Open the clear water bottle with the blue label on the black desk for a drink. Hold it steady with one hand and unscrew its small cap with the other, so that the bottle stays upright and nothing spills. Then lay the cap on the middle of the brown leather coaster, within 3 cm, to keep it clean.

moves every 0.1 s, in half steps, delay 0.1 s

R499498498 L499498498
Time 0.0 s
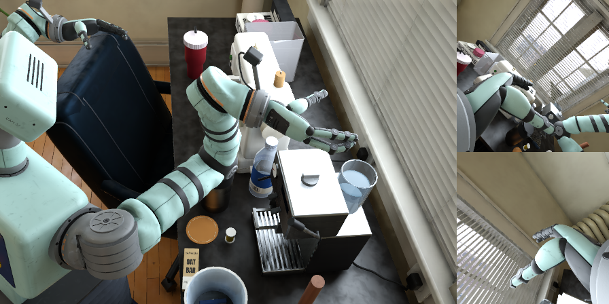C549 R557618376592505538537510408081t513490603i518589604m503590605e512684402 L442653463574498433433489426081t513510603i518411604m503411605e347709478

E510500
E535501
L501496496 E567502
E592502
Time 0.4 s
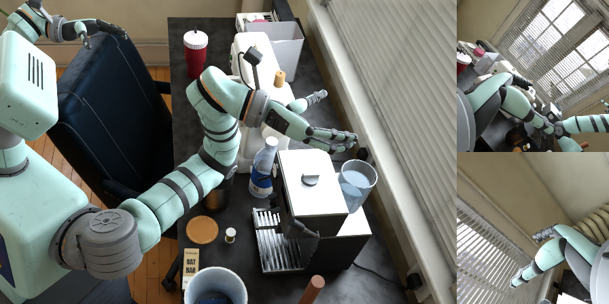C549 R557618376592505538537510408081t513490603i518589604m503590605e512684402 L442653463574498433433488426081t513510603i518411604m503411605e347709478

E600502
R500498496 E588502
E558502
hold
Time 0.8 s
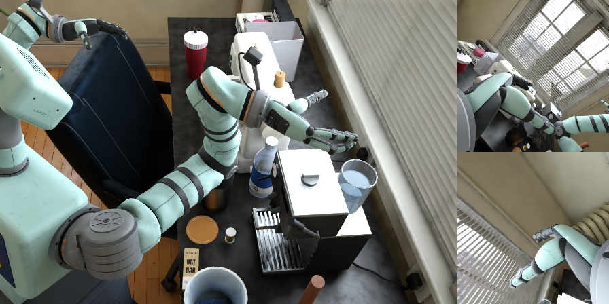C549 R557618376592505538537510408081t513490603i518589604m503590605e512684402 L442653463574498433433488426081t513510603i518411604m503411605e347709478

hold
hold
hold
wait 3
R496492501500500497500
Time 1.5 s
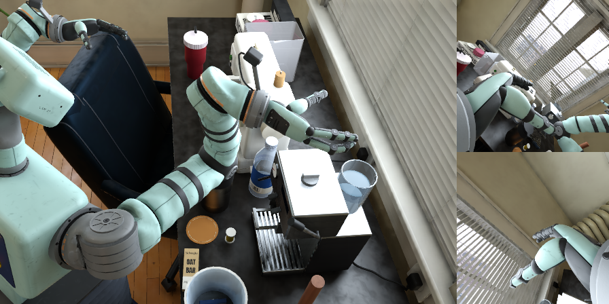C549 R557618376592505538537510408081t513490603i518589604m503590605e512684402 L442653463574498433433488426081t513510603i518411604m503411605e347709478

R485482513503498492500
R472468531505492482500e504506496
R455456552507488472500e510510491
R437450574512482465500e510512491
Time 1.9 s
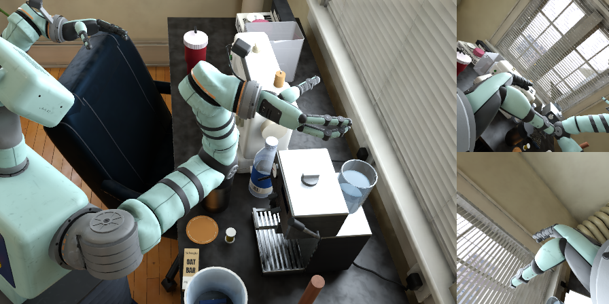C549 R551611383590492542543507410081t513490603i518589604m503590605e512685401 L442653463574498433433488426081t513510603i518411604m503411605e347709478

R419452598512474459500e510514488
R401464620508466458500e512516486
R385486638506456459500e515518484
R375518651502448463500e518522481
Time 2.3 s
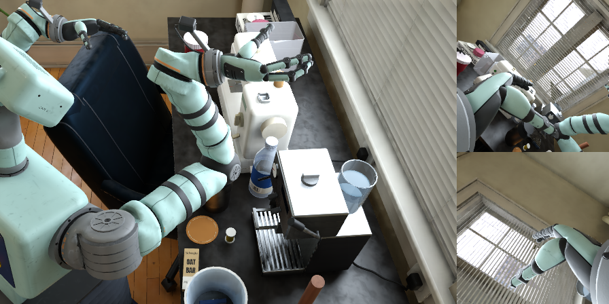C549 R529603411571463560564497423081t513490603i518589604m503590605e514687399 L442653463574498433433488426081t513510603i518411604m503411605e347709478

R372556657496444471500e521524478
R374598655490440480500e519526477
R379636643482438489500e518528475
R388668624475440499500e517526474
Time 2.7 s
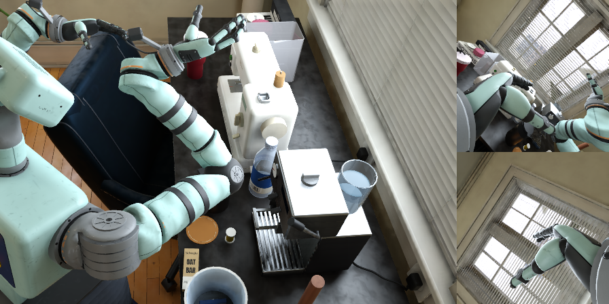C549 R501624446532459585588481457081t513490603i518589604m503590605e517693395 L442654463574498433433488426081t513510603i518411604m503411605e347709478

R405690597470446509500e517522474
R422704569464454517500e517520474
R443702538464464520500e515518475
R462690515465474521500e515516478
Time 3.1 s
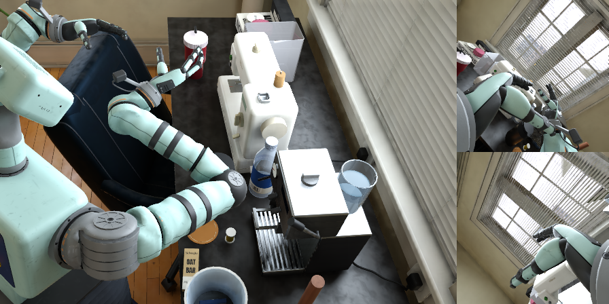C549 R482668464504482598599485493081t513490603i518589604m503590605e519699390 L442653463574498433433488426081t513510603i518411604m503411605e347709478

R476666497467482520500e512514481
R485636487471488518500e509510483
R494600481477494513500e508506488
R496562484484496509500e506504492
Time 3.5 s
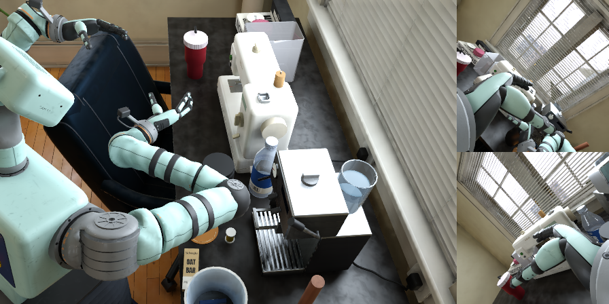C549 R478700462496502600600498504081t513490603i518589604m503590605e521702387 L442653463574498433433488426081t513510603i518411604m503411605e347709478

R498526491e502500496
R500504494
hold
hold
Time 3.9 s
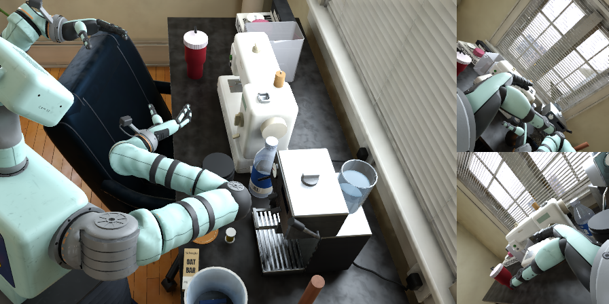C549 R478704461495505600600500505081t513490603i518589604m503590605e522702386 L442653463574498433433488426081t513510603i518411604m503411605e347709478

hold
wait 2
R499494496
hold
R499496496
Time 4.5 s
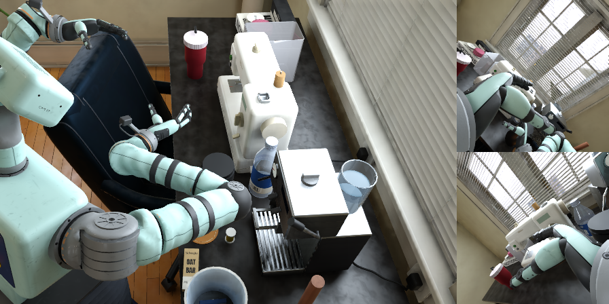C549 R478704461495505600600500505081t513490603i518589604m503590605e522702386 L442653463574498433433488426081t513510603i518411604m503411605e347709478

hold
hold
R504506502499504501500 L513498496508498503500
R508516506497506500500 L529500493520494507500t500499500
R511526509497508500500 L541500492526490511500i500501500m500501500
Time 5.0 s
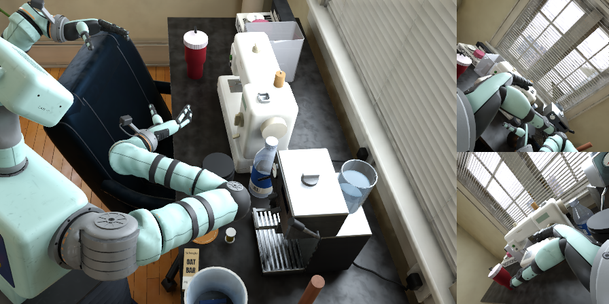C549 R479706462497506600600500503081t513490603i518589604m503590605e521703386 L445654463576505435435492424081t513510603i518411604m503411605e349707479

R512532513496510501500 L550500490531488513500m500502500
R513532515496510501500 L553500490533488513500e548460526
R513532515494510500500 L553500490533488513500t500499501i500501501
R513534515494510500500e487510509 L554500488533488513500m500501500
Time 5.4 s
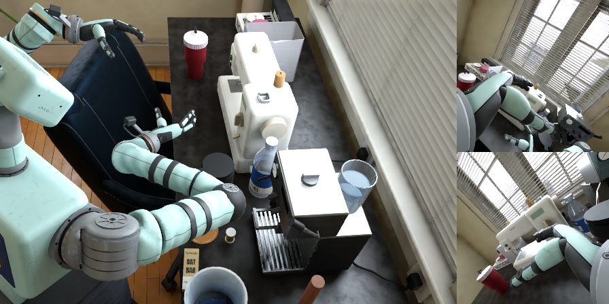C549 R482714466505510599600500495081t513490603i518589604m503590605e518706388 L457656462579527445442505419081t513509604i518412604m503412605e358697485

R513534515496510501500 L554500488533488513500m500501500
R512534513496510501500 L553502490533488513500m500501500
R514532512496510501500 L554502488533488513500t500499500i500501500m500502500
R513532515496510501500 L554502488533488513500
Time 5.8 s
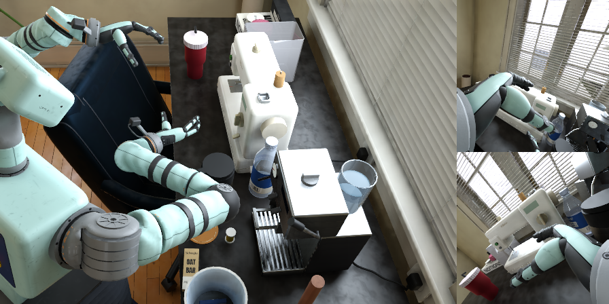C549 R486722470512513598599501487081t513490603i518589604m503590605e515710389 L469658460580546462448521417081t513508604i518414605m503414605e372687488

R513534515494512500500 L554502488535488512500t500498500i500501500m500501500
R513534515494512500500e480510510 L554502488535488512500t500499500m500501500
R513532515496510501500e481510509 L554502488533488513500t500499500i500501500m500501500
R512532516496510501500e480514508 L554502486535488514500i500501500
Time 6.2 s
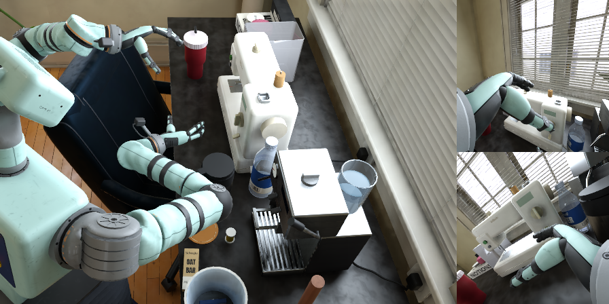C549 R489731474521516596598500479081t513490603i518589604m503590605e510713391 L482659459577561483452537420078t513506604i518415605m503415605e386679487

R512532513496510501500e480516508 L554504486535488514500t500498500
R509526510497508500500 L556504487533488513500t500499500i500501500m500501500
R508518509497506500500 L556504487533488513500t500498500
R506508503 L554504486533488513500t500499500i500501500m500502500
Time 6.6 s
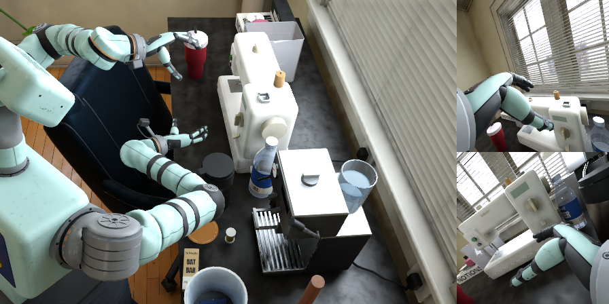C549 R492738478527519594596500472081t513490603i518589604m503590605e506715393 L494661458571570507455552428075t513504604i518416605m503416605e401673483

L554506486533490513500i500502500m500502500
L554508486535494514500
R497496497 L553512484535496514500t500499500i500502500m500502500
L550514484533500516500i500501500
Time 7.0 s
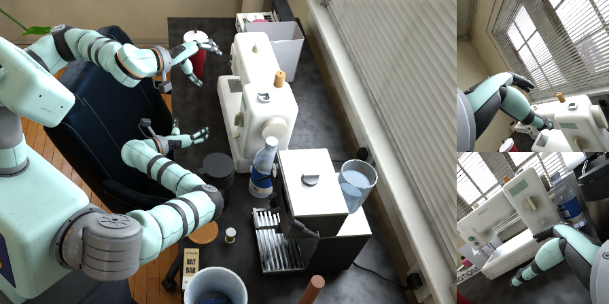C549 R492738477527519594596500472081t513490603i518589604m503590605e506716393 L506664456562573529452565441072t513503604i518419605m504418605e414669476

L547516484532504517500t500498500i500501500m500502500
L546520482530506518500
L543522482532508520500t500498500i500501500m500502500
L539522481529512520500i500501500e521480478
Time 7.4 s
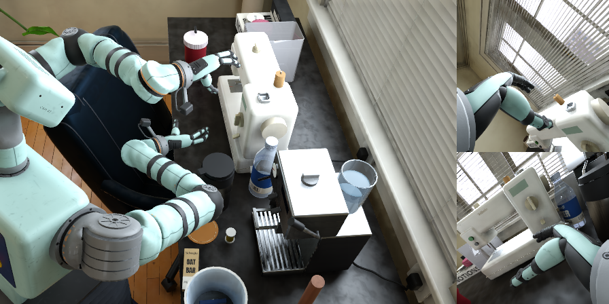C549 R492738477527519594596500472081t513490603i518589604m503590605e506716393 L516669453553572545440569459069t513501604i518420605m504420605e421666470

L536524480526516522500t499498500i500502500m500502500
L533526480524518524500
L531528480522520524500t500498500
L528528480520520522500t500499500i500501500m500501500
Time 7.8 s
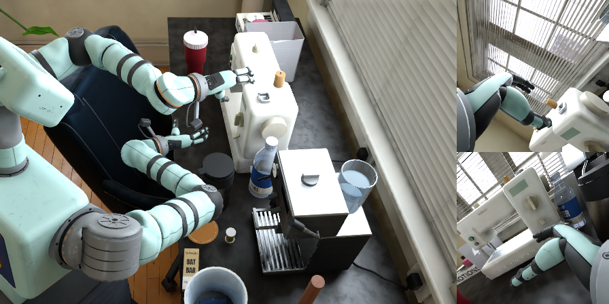C549 R492738477527519594596500472081t513490603i518589604m503590605e506716393 L524675449546571553425563481065t513499604i518422605m504422605e425662465

L525528480519522524500t500498500
L522528480517522525500t500499500i500502500m500502500
L519528480517522525500t500498500i500502500m500502500
L519526480516524523500t500499500
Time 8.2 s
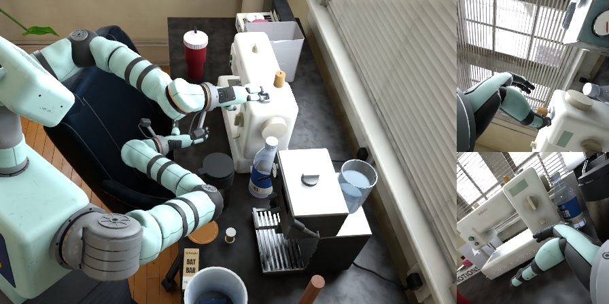C549 R492738477527519594596500472081t513490603i518589604m503590605e506715393 L530682445542571556413549503062t513498604i517423605m504423605e428661462

L518526481514524525500t500498500i500502500m500502500
L518528481514524525500
L519528480514522525500t500498500i500502500m500502500
L518526481514522525500
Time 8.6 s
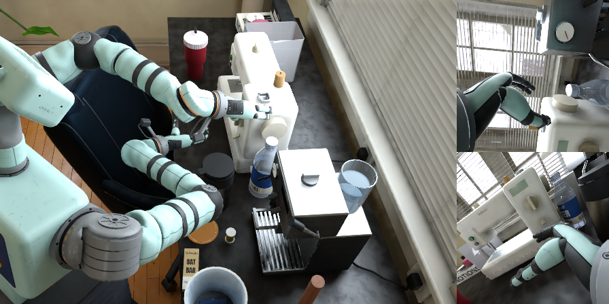C549 R492738477527519594596500472081t513490603i518589604m503590605e506715393 L535689441538572558408530524058t513496604i517425605m504425605e431659457

L518528481514524525500m500501500
L519526480516524523500t500499500i500501500m500501500
L518526481516522523500t500499500
L513522485513518520500t500499500i500501500m500501500
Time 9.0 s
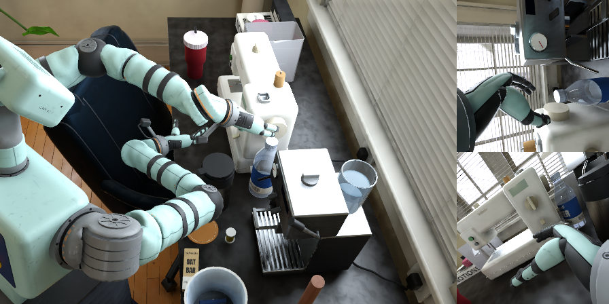C549 R492738477527519594596500472081t513490603i518589604m503590605e506715393 L539696437535572560410508542056t513495604i517426605m504426605e436660451

L509516486508514515500
L503506492504508507500
hold
hold
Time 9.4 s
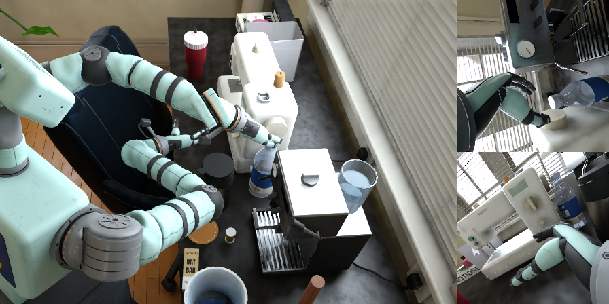C549 R492738477527519594596500472081t513490603i518589604m503590605e506715393 L541698436534572561413500548055t513495604i517427605m504427605e438661448

L497498500500500500500
hold
R497496500 L496496498
R496496501
hold
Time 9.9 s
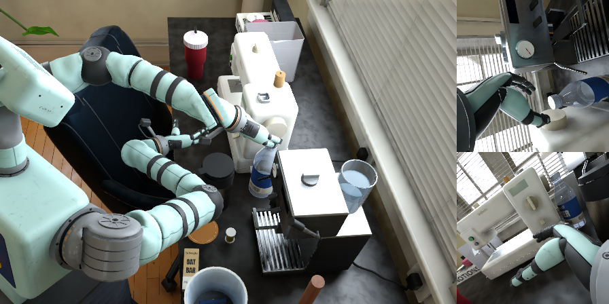C549 R492738478527519594596500472081t513490603i518589604m503590605e506715393 L541698436534572561413500549055t513495604i517427605m504427605e438661448

hold
hold
R497498500e493522490
Re479562468 Le500496497
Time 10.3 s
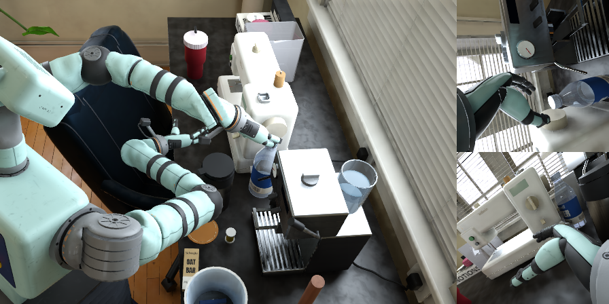C549 R492738478527519594596500472081t513490603i518589604m503590605e505717392 L541698436534572561413500548055t513495604i517427605m504427605e438661448

R496496498e461586451
Re444588448
Re430580450
Re419570452
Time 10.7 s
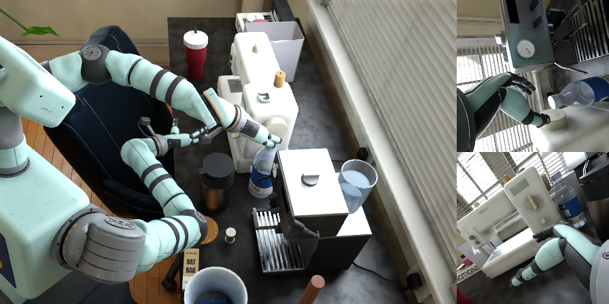C549 R492738478527520594596500472081t513490603i518589604m503590605e494736381 L541698436534572561413500548055t513495604i517427605m504427605e438660447

Re408560459
R500498497e401548466 L497498500
Re406532474
hold
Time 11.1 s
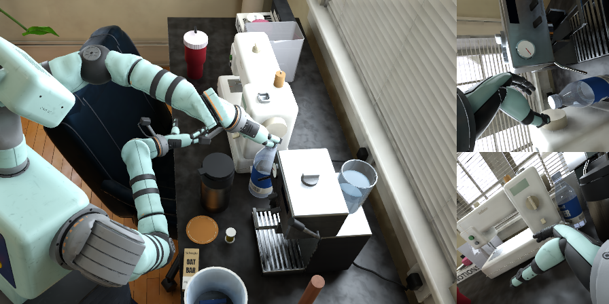C549 R492738478527520594596500472081t513490603i518589604m503590605e473746374 L541698436534572561413500549055t513495604i517427605m504427605e438660447

Re482502498
hold
hold
L499498499t500499500i500501500
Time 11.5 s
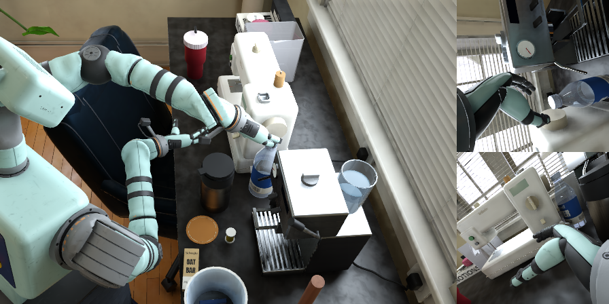C549 R492738478527519594596500472081t513490603i518589604m503590605e470747373 L541698436534572561413500549055t513495604i517427605m504427605e438660447

L507508505504500499500m500501500
L516522512507500496500t500498500i500502500m500502500
L523534517510500493500t500491500i500505500m500503500
L526540520513500494500t500497500i500502500m500502500
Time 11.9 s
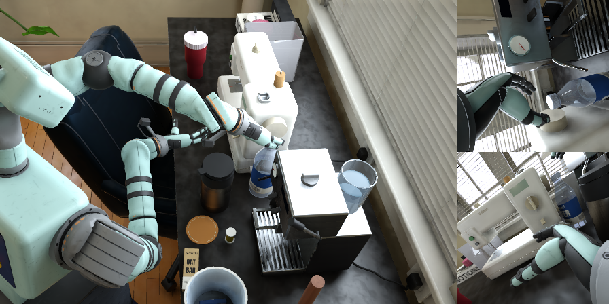C549 R492738478527519594596500472081t513490603i518589604m503590605e470747373 L545703439535568564413500548050t513492604i517430605m504429605e440664445

L520538519509500495500t500494500i500504500m500503500
L513530515504500496500t500501500i501500500m500501500
L507522510m500501500
L501516507i500499500
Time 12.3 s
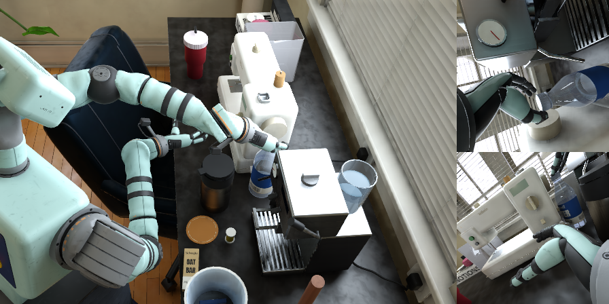C549 R492738478527519594596500472081t513490603i518589604m503590605e470747373 L549711442537565567412500548045t513489604i518431605m504431605e442671441

L498508504
Lt500501500
hold
Lt500497500i500503500m500503500
Lt500495500i500505500m500505500
Lt500495500i500505500m500505500
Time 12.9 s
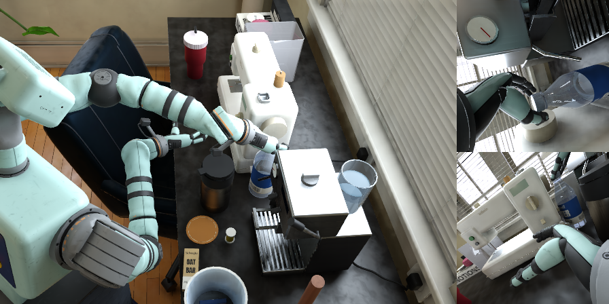C549 R492738478527519594596500472081t513490603i518589604m503590605e470747373 L549713443537564567412500548044t513489604i518433605m504432605e442672441

Lt500496500i500505500m500505500
Lt500496500i500505500m500505500
Lt500496500i500505500m500505500
Lt500496500i500505500m500505500
